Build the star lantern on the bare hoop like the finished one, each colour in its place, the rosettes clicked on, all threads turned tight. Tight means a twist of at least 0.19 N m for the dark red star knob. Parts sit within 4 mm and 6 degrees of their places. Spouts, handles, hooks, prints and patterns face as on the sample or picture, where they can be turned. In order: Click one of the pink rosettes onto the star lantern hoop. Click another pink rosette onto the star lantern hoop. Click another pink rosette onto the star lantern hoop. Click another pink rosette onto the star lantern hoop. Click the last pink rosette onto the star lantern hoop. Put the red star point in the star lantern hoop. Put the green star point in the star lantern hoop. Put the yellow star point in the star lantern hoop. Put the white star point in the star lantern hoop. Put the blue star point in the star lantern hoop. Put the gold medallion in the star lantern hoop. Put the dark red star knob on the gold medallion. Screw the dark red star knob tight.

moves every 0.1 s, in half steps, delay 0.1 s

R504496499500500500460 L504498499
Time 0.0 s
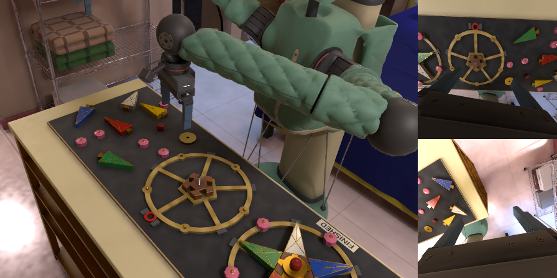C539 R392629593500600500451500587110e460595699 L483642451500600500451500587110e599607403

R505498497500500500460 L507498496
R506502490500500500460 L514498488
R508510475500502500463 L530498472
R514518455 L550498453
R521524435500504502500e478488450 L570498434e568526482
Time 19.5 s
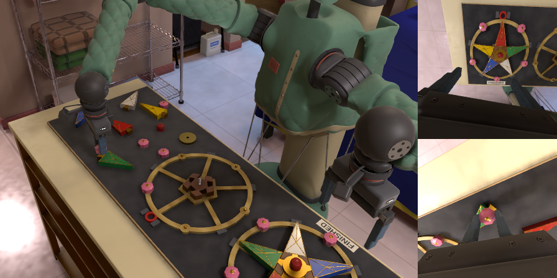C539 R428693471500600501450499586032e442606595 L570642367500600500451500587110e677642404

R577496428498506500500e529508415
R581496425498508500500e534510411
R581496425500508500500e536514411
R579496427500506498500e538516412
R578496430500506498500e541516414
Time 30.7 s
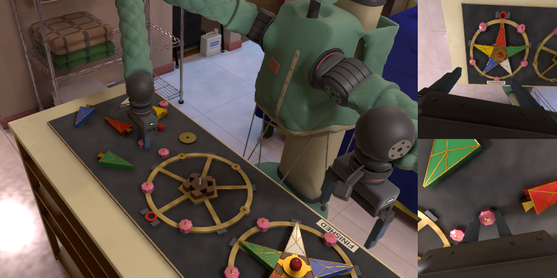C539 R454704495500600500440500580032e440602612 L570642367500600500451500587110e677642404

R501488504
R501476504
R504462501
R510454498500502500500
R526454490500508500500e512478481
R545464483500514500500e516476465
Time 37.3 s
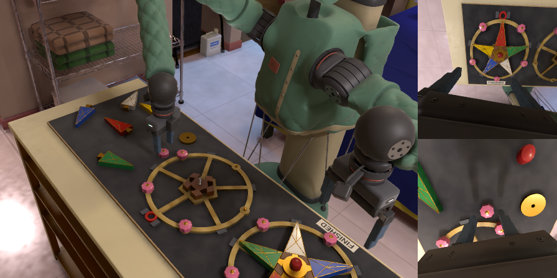C539 R472697483500600500558500581048e457579594 L570642367500600500451500587110e677642404

hold
R500498502
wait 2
R500508502500504500500
R500518502500508500500
R500526502500508500500
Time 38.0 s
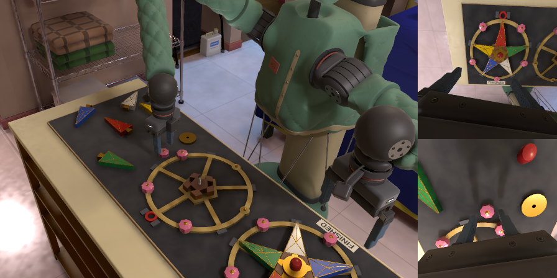C539 R472698483500600500559500581048e457580593 L570642368500600500451500587110e677642404

R501524504
R501518504
R500510502
R500502502
hold
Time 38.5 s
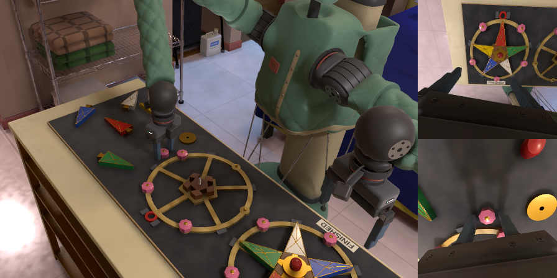C539 R472704483500600500562500579048e456582591 L570642368500600500451500587110e677642404

R500496502500500500479
hold
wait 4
R501498504500500500492
hold
hold
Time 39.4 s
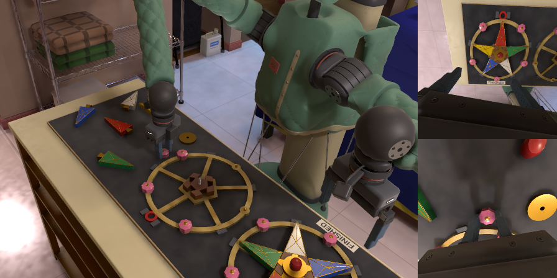C539 R472704483500600500562500579032e456582591 L570642367500600500451500587110e677642404

hold
R500484502e503500489
R502470501
R507450496
R514442490
R534438469500498500500
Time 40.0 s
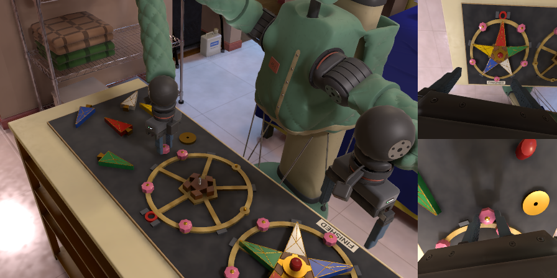C539 R473697482500600500562500579032e457580592 L570642368500600500451500587110e677642404

R558450449500494500500e530490445
R574468433500494500500e538498421
R584484424498494500500e540508410
R584494424498492500500e537518407
R584496424500492500500e539522406
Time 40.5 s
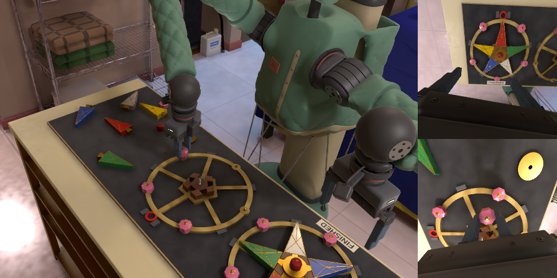C539 R490689467500600500558500581032e466576580 L570642367500600500451500587110e677642404

R584496424500492500500e543526405
R584498424498494500500e546528409
R584498424498494500500e548530408
R584498424498492500500e550534410
R586498422500492498500e554538409
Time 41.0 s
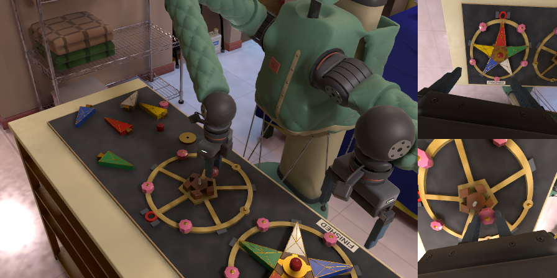C539 R512688446500600501552500585032e478579559 L570642367500600500451500587110e677641404

R583500424500494498500
R574508433498494500500
R563518446498494500500
R542526463
R522528480
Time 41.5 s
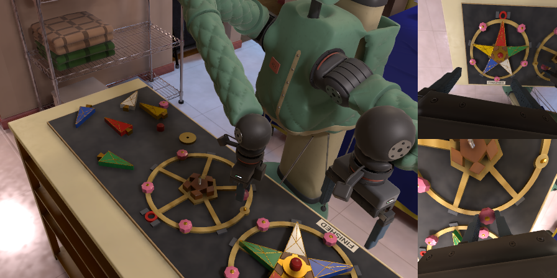C539 R530691429500600501548500588032e491586540 L570642367500600500451500587110e677641404

R509524494
R504516501e495536481
R503508503
hold
hold
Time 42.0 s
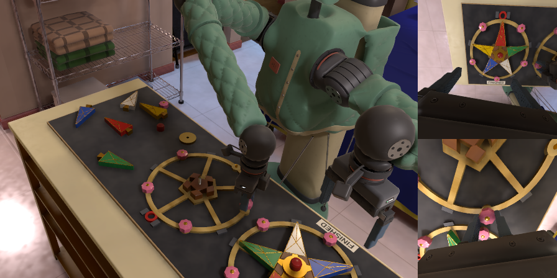C539 R534697426500600500547500588032e492592536 L570642368500600500451500587110e677641404

hold
hold
hold
R499496504
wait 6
R500500502500498500500
R500506502
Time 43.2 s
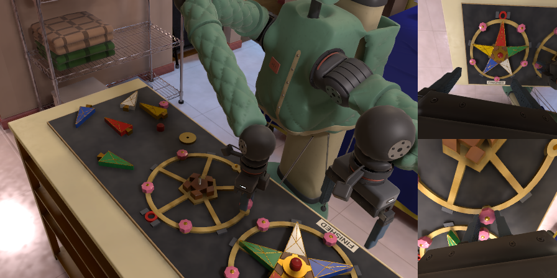C539 R533697426500600500547500588032e492592536 L570642367500600500451500587110e677641404

R500510502
R500512502
R500512502e496530484
R500514502e490538486
R500514502e486546485
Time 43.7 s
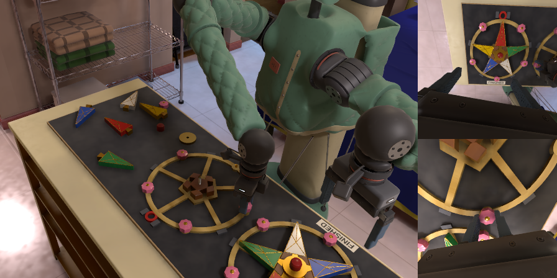C539 R533700426500600500547500588032e491594535 L570642367500600500451500587110e677641404

R501516504e487544487
R501518504e494538483
R501522504
R500522502
R500520502500500500500
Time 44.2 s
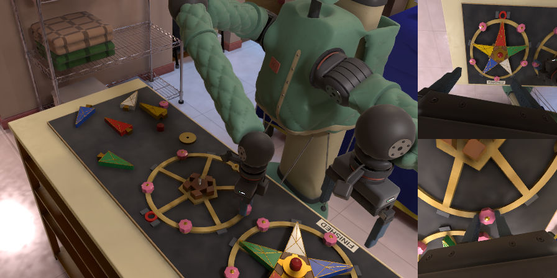C539 R533702426500600500547500588032e488599535 L570642368500600500451500587110e677641404

R500512502
R500504502
R500500502
R501496504
R501496504
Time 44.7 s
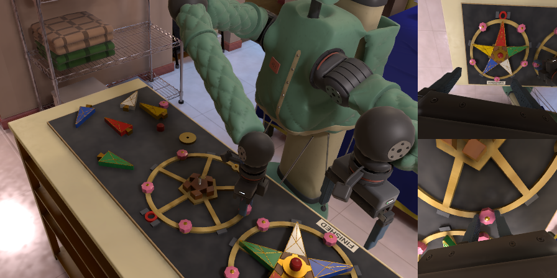C539 R533702426500600500547500588032e488599535 L570642367500600500451500587110e677641404

hold
hold
hold
R501496504500500500511
hold
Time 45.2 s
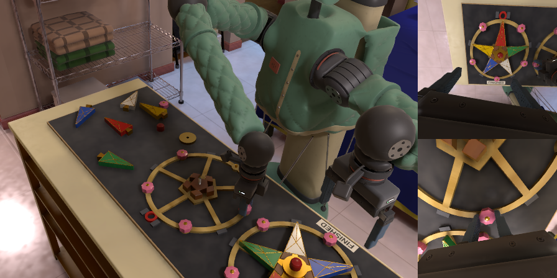C539 R533702426500600500547500588032e488598535 L570642367500600500451500587110e677641404

R500496502
hold
R500494502
R501484504
R499472504
R497458511
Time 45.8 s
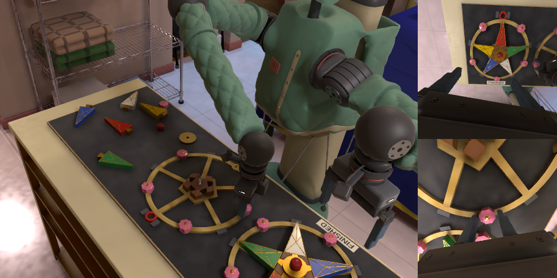C539 R533701426500600500547500588043e488598535 L570642367500600500451500587110e677641404

R491450523500504500500
R476450547500508500500
R464462572500510500505e469468549
R454476591500510500500e460466563
R452490598500512500500e456474566
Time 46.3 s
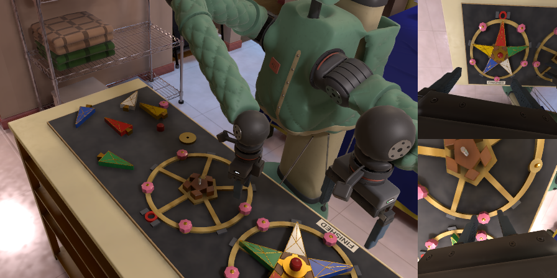C539 R529690435500600500551500586043e483589545 L570642367500600500451500587110e677641404

R450496601500514500500e455478569
R449498603500514500500e455480570
R449498603500514500500e458480574
R449498605502514500500e461484575
R450498601502514500500e465486574
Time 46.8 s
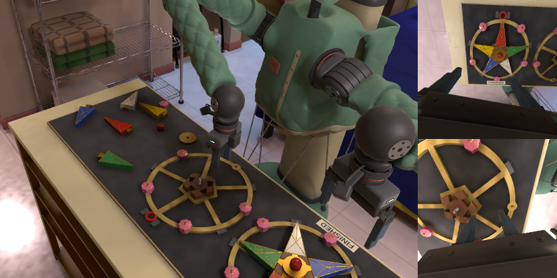C539 R516689458500600499560501580048e471579568 L570642367500600500451500587110e677641404

R449496603502514500500e465486578
R447498605500514500500e468488582
R449496603500512500500e471490583
R449496603502514500500e473492585
R450496601502514500500e475494584
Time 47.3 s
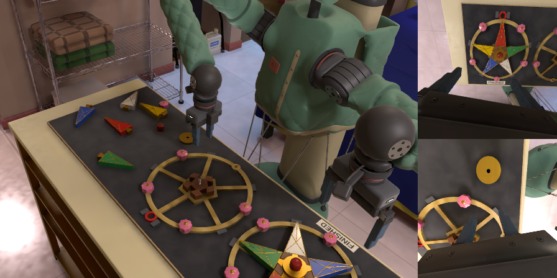C539 R501689488500600499570500571048e462573592 L570642368500600500451500587110e677641404

R449498603500514502500e478496588
R449498603500514502500e479498592
R450498601500512500500e483502593
R450498601502512500500e486504594
R449498605502514500500e489508597
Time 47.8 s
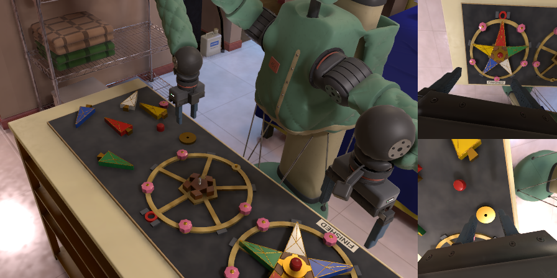C539 R487689514500600499578500562048e457570619 L570642368500600500451500587110e677641404

R450496601500514500500e487516600
R449498603500514500500e472546616
R450500599502512501500e470560614
R453510594502512500500e464584614
R460518580500512500500e462600600
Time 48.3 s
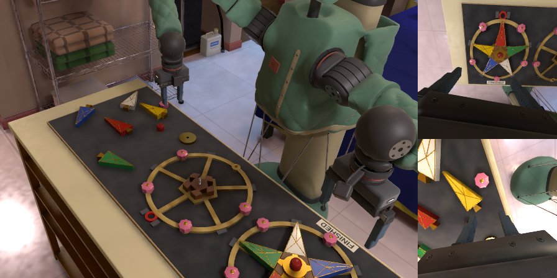C539 R473690540500600500585500552048e452578652 L570642368500600500451500587110e677642404

R471526560e470584571
R482526537500504502500
R492522518
R499514506
R501508504
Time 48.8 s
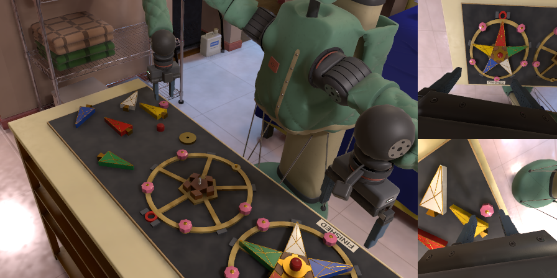C539 R466696553500600500589500547048e447594669 L570642368500600500451500587110e677642404

hold
hold
hold
hold
hold
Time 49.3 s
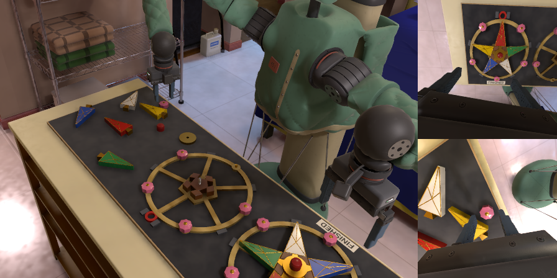C539 R466697554500600500589500547048e447594670 L570642368500600500451500587110e677642404

R502498500
hold
hold
hold
R500508500500504500500e488516486
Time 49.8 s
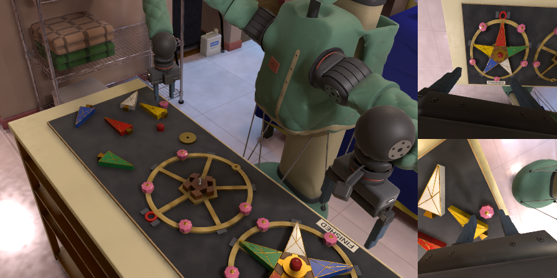C539 R467697553500600500589500547048e447594669 L570642367500600500451500587110e677642404

R501520498e480532484
R502528500500504500500e478538485
R500526502e481534488
R500518502e487522489
R500510502e491514490
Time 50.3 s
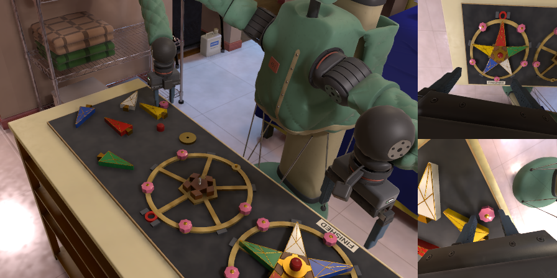C539 R466702553500600500590500544048e443600668 L570642367500600500451500587110e677642404

hold
hold
R500498502500500500479
hold
hold
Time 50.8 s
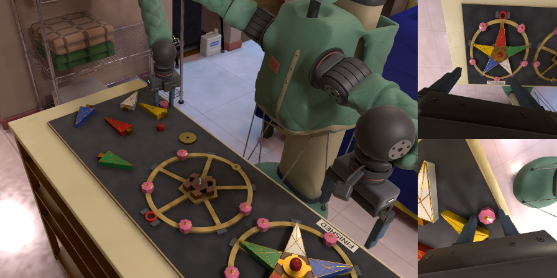C539 R466704553500600500590500544048e443602668 L570642368500600500451500587110e677642404

hold
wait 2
R503498503500500500492
hold
R500498502
hold
